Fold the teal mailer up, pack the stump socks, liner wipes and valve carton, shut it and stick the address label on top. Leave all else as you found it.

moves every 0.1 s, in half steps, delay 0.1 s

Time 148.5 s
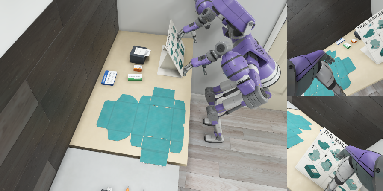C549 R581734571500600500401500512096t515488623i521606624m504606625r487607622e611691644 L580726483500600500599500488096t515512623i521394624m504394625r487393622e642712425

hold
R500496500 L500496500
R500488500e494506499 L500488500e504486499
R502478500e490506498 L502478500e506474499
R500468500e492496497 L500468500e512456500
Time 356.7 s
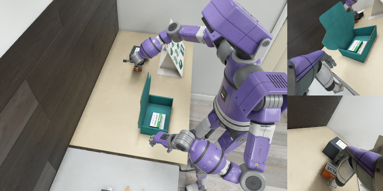C549 R496781556502599514512486598057t515510624i521583625m504582625r488584621e553693530 L528754381500600501576500435062t515492625i521415626m504414625r487414622e609720328

R502518502500498502500t500509500i500491500m500492500r500492500
Rt501512500i500488500m500488500r500488500
Rt500512500i500493500m500495500r500490500
Rt500511500i500495500m500495500r500495500
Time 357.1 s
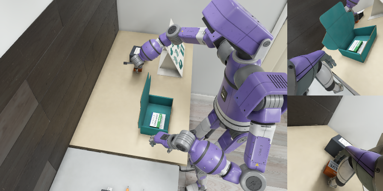C549 R496783556501599513511487599044t515514625i521573625m504573625r488574622e553694530 L529754381500600501576500435062t515492625i521415626m504414625r487414622e609720328

Rt500502500i500499500m500500499r500496500
Rt500506499i500496499m500499499r500499500
Rt501511498i499494498m500498499r500498500
Ri499495499
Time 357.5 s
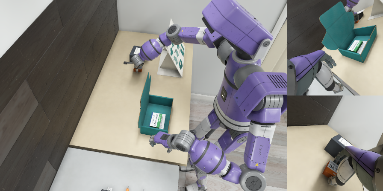C549 R496783556501599513512487599042t515515624i521571625m504572624r488571622e553694530 L529754381500600501576500435062t515492625i521415626m504414625r487414622e609720328

Rt501513499i500494500m500496500
hold
Rt500513499i500493499
Rt500514498m500496499r500498499
R500500502
R500462498e502472514
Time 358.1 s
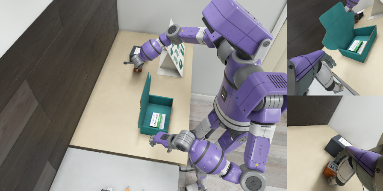C549 R496783556501599513511487598040t515515624i521571625m504571625r487570621e553694530 L529754381500600501576500435062t515492625i521415626m504414625r487414622e609720328

R502420488
R515408470496494499500
R535422451492486499500
R552444436488480498500
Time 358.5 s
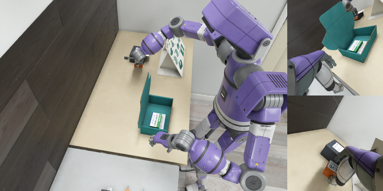C549 R500766550501599511506489599040t515515624i521571625m504571625r487570621e559682540 L528754381500600501576500435062t515492625i521415626m504414625r487414622e609720328

R561464425484476497500
R566474420482476499500
R569476418482476499500
R567480416480476497500
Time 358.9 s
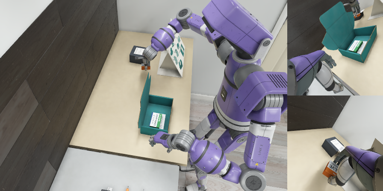C549 R514759532500600499488501599040t515515624i521571625m504571625r487570621e570675547 L528754381500600501576500435062t515492625i521415626m504414625r487414622e609720328

R565486416481480495500
R563492413479482494500
R561494413479484494500
R563494413479484492500
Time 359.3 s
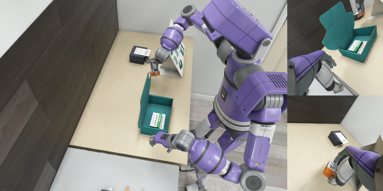C549 R527757514504599485475516596040t515515624i521571625m504571625r487570621e574673549 L528754381500600501576500435062t515492625i521415626m504414625r487414622e609720328

R560496411479484492500
R542500406489488496500e466522484
R521506400500490500500e431544464
R498510394510492504500
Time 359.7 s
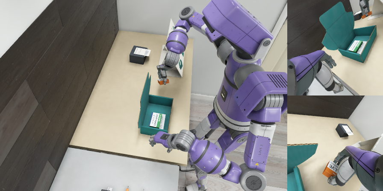C549 R537757492508597478466524591040t515515624i521571625m504571625r487571621e567678545 L529754381500600501576500435062t515492625i521415626m504414625r487414622e609720328

R487514398517492507500
R485512420515482509500
R491510446511470508500
R496506467507464507500
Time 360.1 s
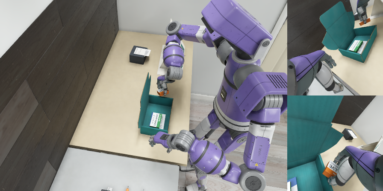C549 R534759475505599489453512587040t515515624i521571625m504571625r487571621e552691530 L528754381500600501576500435062t515492625i521415626m504414625r487414622e609720328

R496506477505464507500t499514498i500493498m500496499r500499500
R495504479505464505500e490498490
R495504479503464505500e489496492
R495504479503464505500e493498495
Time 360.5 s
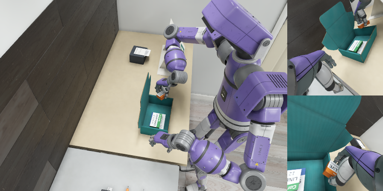C549 R533760471503600494430506571040t515515624i521571625m504571625r487571621e549692527 L528754381500600501576500435062t515492625i521415626m504414625r487414622e609720328

R499506482505464505500e495500495
R497504481505464507500
R497504479503464507500
R495504479503464505500
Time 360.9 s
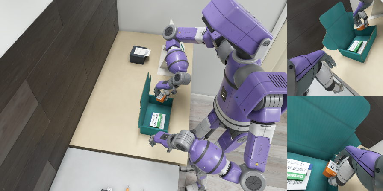C549 R533761466499600498413500549040t515515624i521571625m504571625r487571621e548692526 L528754381500600501576500435062t515492625i521415626m504414625r487414622e609720328

R495504479505464505500
R497504479505464505500
R497504481503466505500e494492499
R498502489501478504500
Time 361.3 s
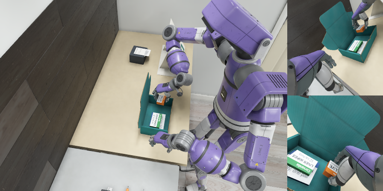C549 R532762462496600501403496524040t515515624i521571625m504571625r487571621e547691526 L528754381500600501576500435062t515492625i521415626m504414625r487414622e609720328

hold
hold
R500500500
R500506500
R494534501500502498500
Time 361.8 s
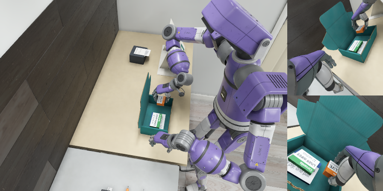C549 R532762461495600501402495521040t515515624i521571625m504571625r487571621e547691526 L528754381500600501576500435062t515492625i521415626m504414625r487414622e609720328

R488564500499502496500
R492578499e499526482
R498574500
R500554500
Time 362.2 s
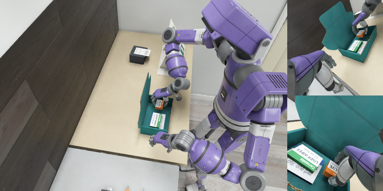C549 R530776461497600501402497522040t515515624i521571625m504571625r487571622e547697522 L528754381500600501576500435062t515492625i521415626m504414625r487414622e609720328

R502534500
R500516500
R500510500t500510499i500495499r500499500
Rt500504500i500499500m500499500
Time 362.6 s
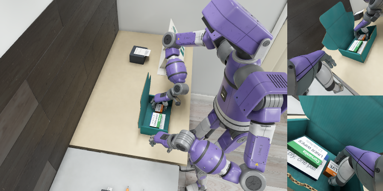C549 R530782461496600500402496522040t514515624i521570625m504570625r487571621e548699521 L528754381500600501576500435062t515492625i521415626m504414625r487414622e609720328

Rt500499500i500501500m500501500r500501500
Ri500502500m500502500r500502500
Rt500499500i500502500m500503500r500503500
Rt500498500i500503500m500503500r500503500
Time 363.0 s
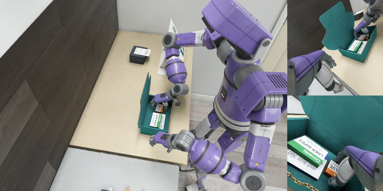C549 R530783461497600500402497522044t514513624i521572625m504572625r487572622e548699521 L528754381500600501576500435062t515492625i521415626m504414625r487414622e609720328

Rt500495500i500507500m500507500r500507500
Rt500492499i500510500m500510500r500511500
Rt501492499
Rt501497500i500505500
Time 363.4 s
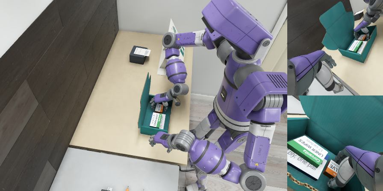C549 R530783461497600500402497522061t515506624i521582625m504582625r487583622e548699521 L528754381500600501576500435062t515492625i521415626m504414625r487414622e609720328

Rt500502500
Rt500504501
hold
hold
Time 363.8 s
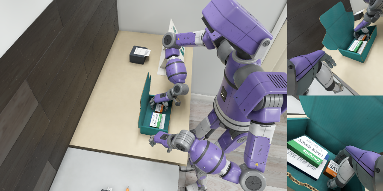C549 R530783461497600500402497522060t515508624i521584625m504583625r487584622e548699521 L528754381500600501576500435062t515492625i521415626m504414625r487414622e609720328

R500466500t500495500i500506500m500506500r500506500
R502432500t500494500e493468517
R504422501500504498500t500496499e491464515
R508424501501510496500t500499500e494470511
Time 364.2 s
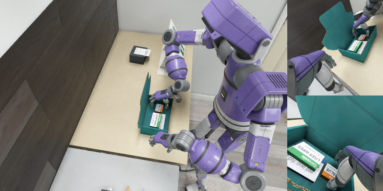C549 R531771462497600500403497523070t515504624i521589625m503589625r487590622e547694524 L528754381500600501576500435062t515492625i521415626m504414625r487414622e609720328

R512424502501516496500e495476507
R514428502499520496500e493482503
R510456502499514496500
hold
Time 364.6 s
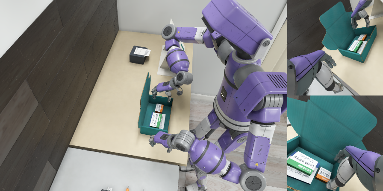C549 R533757462500600500406500534070t515504625i521590625m503589625r487590622e546690525 L529754381500600501576500435062t515492625i521415626m504414625r487414622e609720328

hold
hold
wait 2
B497499496
B489498484
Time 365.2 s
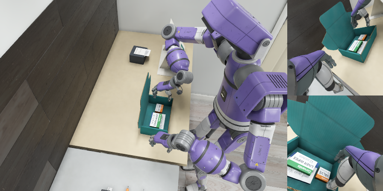C549 R533757462501600500406501535070t515504625i521590625m504589625r487590622e547690526 L528754381500600501576500435062t515492625i521415626m504414625r487414622e609720329

B478497467
B467496452
B460496441
B457496436
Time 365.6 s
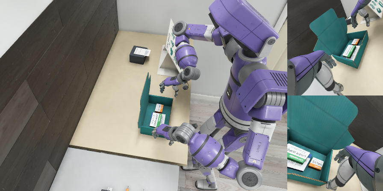C549 R551757476500600500412501547070t515504625i521590625m504589625r487590622e573690537 L536754397500600500567500425062t515492625i521415626m504414625r487414622e608720334

B456495435
B460495442
B466496451
B476498464
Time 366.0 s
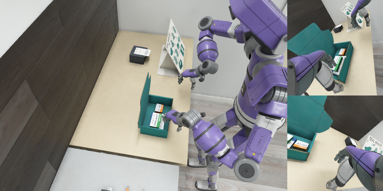C549 R579757491500600500422500562070t515504625i521590625m504589625r487590622e610690547 L549754416500600500552500415062t515492625i521415626m504414625r487414622e608720341

B489499482
hold
hold
hold
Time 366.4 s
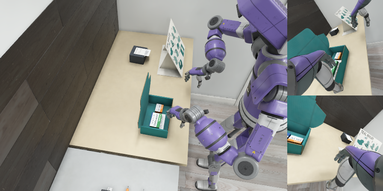C549 R582757493500600500424500564070t515504625i521590625m504589625r487590622e617690548 L550754418500600501549500413062t515492625i521415626m504414625r487414622e608720342

hold
hold
hold
hold
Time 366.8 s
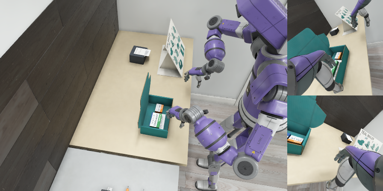C549 R583757493500600500424500564070t515504625i521590625m504589625r487590622e616690548 L550754418500600501549500413062t515492625i521415626m504414625r487414622e608720342

R470466489500496500500 L480462504502496500500t500504500i500496500m500496500r500496500
R441434476498492502500 L462424505502490500500
R427420469496484503500 L452408503504482499500
R427424469496476503500e466452494 L451412501506476497500
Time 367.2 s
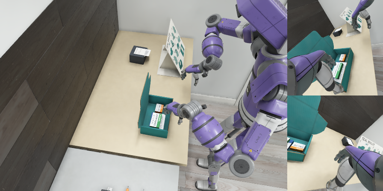C549 R572746489499600498420500559070t515504625i521590625m504589625r487590622e611685547 L544741419500600502556502417069t515495625i521411626m504411625r487410622e600718344

R429424468497472505500e471448495 L453412500508472497500
R429422468495472505500e477450496 L453410500508472499500
R431422468495472505500e481456495 L453412500506472499500
R429422468495472505500e480458493 L449414501506472499500
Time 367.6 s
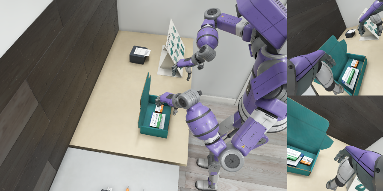C549 R557729482497600495409499541070t515504625i521590625m504589625r487590622e605674545 L533721419501600508572504431070t515495625i521411626m504410625r487410622e589714349

R431424468495472505500e480460491 L442422507506472499500
R431424468495472507500e479462488 L433434514506472499500
R425430469495474507500e479466484 L423456524508472499500
R417438468495472505500 L412474532508472499500
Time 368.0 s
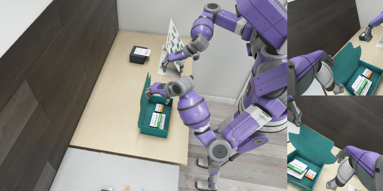C549 R541713474494599491402496521070t515504625i521590625m504589625r487590622e600666543 L519707423501599513585506448070t515495625i521411626m504410625r487410622e576707359

R409458472495472505500 L412494541504478499500
R402476475495474505500 L413508546502486500500
R397492480497482505500 L413512548502494502500
R394506485499490504500e456502451 L419510545
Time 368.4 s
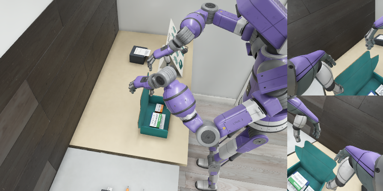C549 R520706469494599487400494503070t515504625i521590625m504589625r487590622e593664535 L500707432501599516591506459070t515495625i521411626m504410625r487410622e568702372

R390512488e453502442 L451508529
R399512490e456506439 L483504509
R442510492500500502500
R479506498
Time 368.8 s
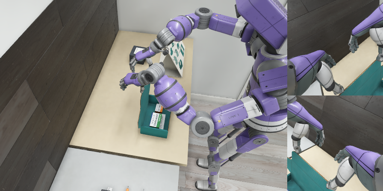C549 R500707466493599486400493500070t515504625i521590625m504589625r487590622e584665524 L493708436500599516591507459070t515495625i521411626m504410625r487410622e565699377

hold
hold
L500502500
hold
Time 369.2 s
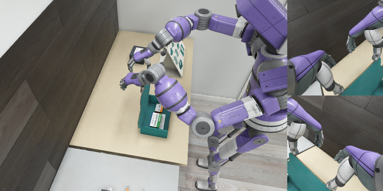C549 R500708466493599486400493501070t515504625i521590625m504589625r487590622e584665524 L493708436500599516591507458070t515495625i521411626m504410625r487410622e565699377

hold
R500502500 L500500500
hold
hold
hold
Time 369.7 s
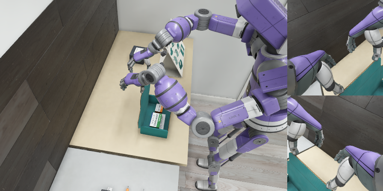C549 R500708466493599487400493501070t515504625i521590625m504589625r487590622e584665524 L493708436500599516591507458070t515495625i521411626m504410625r487410622e565699377

R500512498 L500514498500498500500
R504524497 L504526497
R533524492 L533524492
R563520486500498498500 L563514486
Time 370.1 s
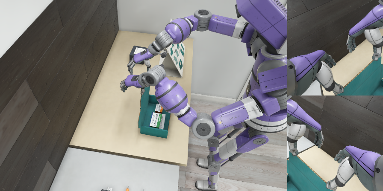C549 R503710465493599486400493501071t515504624i521590625m504589625r487590622e585666525 L496711435499599516591507459070t515496624i521411626m504410625r487410622e567702375

R572526485 L572522485
R565530488500500500500e520510529 L563526486
R551534491t500502500 L551530489t500499500
R539536493 L539534491
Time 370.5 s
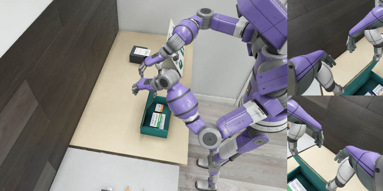C549 R517714462494599486400493500073t516501624i521590625m504589625r487590622e589668531 L510714432500599516591507459073t515499624i521411626m504410625r487410622e574710368

R531542494t499504500 L531540492t500497500
R528544495t499505500 L525542493t500497500
R520546496t499505501 L520546496
R512550498 L512550498t499498501
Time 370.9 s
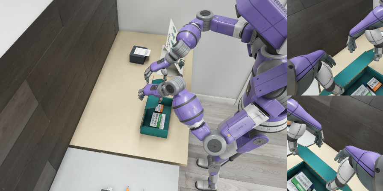C549 R523723461493599486400493500070t515504624i521590625m504589625r487590622e591673532 L516723431500599516591507459071t515496624i521411626m504410625r487410622e580715364

R504556499 L504554499
R500554500t500502500i500498501m500498501r500497500e503522495 L500552500t500497500i500501499m500503500r500502500
R500550500t500505500i500494501r500493500 L498550498t500496500i500501500m500501500r500503500
R498544502t500507500i500493500m501498500 L498544498t501487500i500506501m500503500r500505500
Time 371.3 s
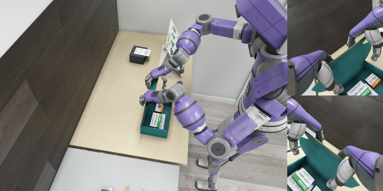C549 R523735461493599486400493500065t515508625i521589626m504588626r487587622e592679531 L517734431499599516591507459066t515493625i521411625m504412625r487412622e586719363

R494534503t500507500i500493500m501498500r500496500 L496534501t501475497i500514500m500508499
R492526503t500508499i500493499m500496499r500496500 L492526501t502473496i500516499m500510499r500505500
R492518503t500509499i500493500m500494500r500498500 L492518501t501478495i500514498m500509499
R494518503t501510499i500492500m500493500r500494500 L494518499t499515502i500501500m500503501r500505500
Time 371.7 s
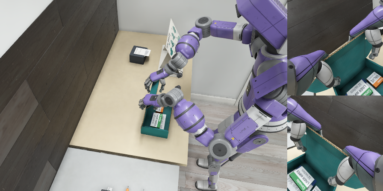C549 R522740461493599486400493500049t515518624i521581625m504583625r487581622e592682531 L515740431499599516591508459028t517465621i521422625m504422624r487417622e587721363

R492522503t501510499i500490500m500493500r500493500 L494520499t498525503
R493522505t500508498i500487498m500493499r500493500 L492520499t498524503i500504500m500502501r500506500
R493522505t500507499i499483498m500493499r500494500 L492520499t499505501i500502500m500501500r500502500
R495524505t500505499i499482497m500492499 L492520499t501482498i500505499m500502499r500504500
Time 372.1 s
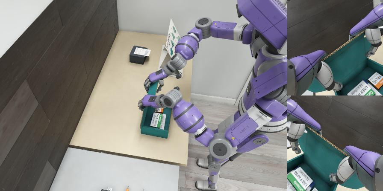C549 R520741462490599487400490500035t516529622i521580625m504577625r487574622e592683530 L513741431498599516591509459053t514488625i521418626m504421626r487423622e587721364

R497524505t500505499i499481497m500493499 L494520499t503465493i500511499m500504499
R499524504t500504499i500481497m500493499r500496499 L494520499t504460487i499520497m500510498
R499526506t500504499i500481497 L493520497t503475491i499524496m500513497r500503499
R499526506t501506498i500485498m500495499 L495520497t501489496i499527494m500516496r500504499
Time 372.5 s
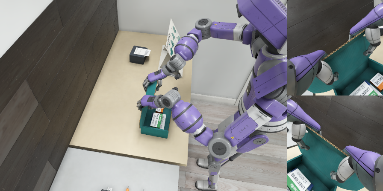C549 R518741462489598487401489500028t516534622i521578625m504575625r487572621e591683529 L511742431497599516591510459011t518448615i521421625m504424625r487426622e586721365

Rt501506498i500485498m500495499 L497520496t500496499i500523495m500513497r500505500
R505526505t501506499i499484498 Lt500500501i500520496m500510498
Lt499506503i500516497m500508498r500503499
Rt500504499i499483497m500494499r501497500 Lt499511505i500512498m500506499r500503499
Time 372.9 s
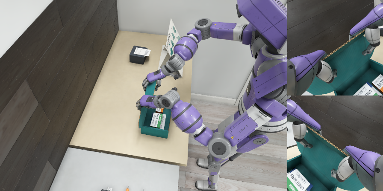C549 R517742462489599487401489500021t517540620i521578625m504575625r487571621e591683529 L510742432495598517591511459009t517449616i521423625m504426625r487429622e586721365

R507524505t500502499i500487498m500495499r500498500 Li500508499m500504499r500502500
R507516505t500500499i500496500m500498500r500499500 L505512493t501498499i500503500m500502500r500501500
R507506505t500498501i500501500m500501500r500501500 L505500493t501492496i500501500m500501500r500499500
R508482509t500497501i500501500m500501500r500501500e500478510 L504478491t501493497i500501500m500500499
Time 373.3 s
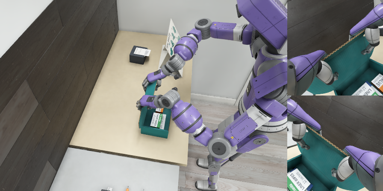C549 R518741462490599487400490500023t516540619i521580626m504576625r487573622e591683529 L511742431497599516591509459016t517453618i521420625m504424626r487427622e586721365

R510454512499500494500t500497501i500501500m500501500r500502500e503464518 L504450487499500496500t500497498i500500499m500500499r500499500
R510426519499502506500t500497501i500502500m500502500r500502500e513460526 L500420480503498506500t500500499i500499500m500498500r500498500
R511418524501502516500t500490502i500505500m500506500r500506500e524466532 L499410472507498517500t500509502i500494500m500494500r500495500
R513436548504504522500t499482503i500503500m500504500r500506500e539478544 L491434451506498521500t499527506i500493500m500493500r500493500
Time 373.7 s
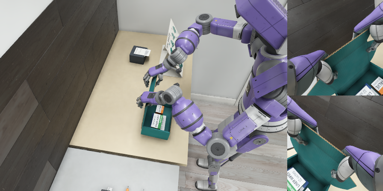C549 R520728466486598489401486501031t516535621i521582626m504579625r487576622e593676534 L511727427491598517591515460018t517453617i521419625m504422625r487425622e584717361

R513464573504504524500t499482503i500501500m500501500e555490555 L483468428504496522500t499528507i500496500m500496500
R514488585504502522500t499487502i500498500 L477490417504496522500t499522504i500500501m500500501
R513500591506504523500t500493501i500496500 L474498413504496524500t499512502i500503500m500503500
R506512588506504523500t500496500 L471510418504498524500i500504500
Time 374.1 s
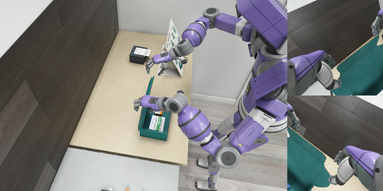C549 R522722484468594493405468503049t515517624i521582626m504580625r487580622e607676547 L506722410473594519587532464050t515482624i521416626m504419625r487419622e592716348

R496522580506504523500 L462522428504498524500t500503501i500504500m500501500
R471542554506504523500t500498500e524532508 L450542462505496526500t500502500
R450560525507504525500e491548483 L443560498505496526500t500501500
R439570511507504525500 L440572517505496526500
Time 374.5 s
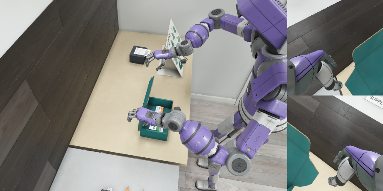C549 R516730497451587499413451503051t515514624i521580626m504580625r487580622e613683549 L495730401456587522581549467051t515486624i521420626m504420625r487419622e598719347

R442564505506504523500 L445564520502496524500
R466538502503502516500 L470540514501496514500
R490514500 L491516508501498506500
L500502502
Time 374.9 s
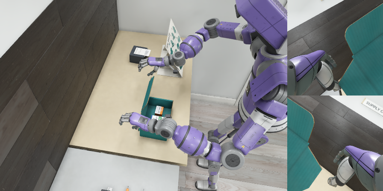C549 R507738498441581502419441503051t515514624i521580626m504580625r487580622e610692544 L487738404446581522575559469051t515486624i521420626m504420625r487419622e598724354

hold
hold
hold
hold
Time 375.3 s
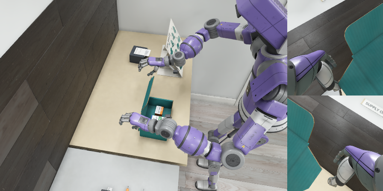C549 R508738498441581502419441503051t515514624i521580626m504580625r487580622e610692544 L487738404446581522575559469051t515486624i521420626m504420625r487419622e598724354

L500502502
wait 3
R495460497499500492500t500494500i500506500m500505500r500506500 L492464481499500494500t501507500i500495500m500495500r500495500
R491422494497498482500t500490500i500510500m500510500r500510500e480434512 L485428464497502486500t501513500i500490500m500490500r500490500
R488416480493496475500e470418505 L488420478496504476500t500510500
